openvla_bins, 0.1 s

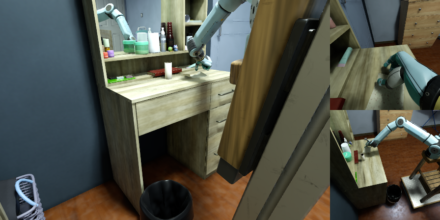R 236 -273 1226, -13 47 87, 96 -17 24, 27, tips 15 18 125, 15 76 126, 6 44 74, -10 40 66, -22 39 60. Camera 1002, -4 -93 -37

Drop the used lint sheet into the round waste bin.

128 132 129 128 128 128 72 128 128 128 128 128 128 128 128 128 128 128 128 128 128 128
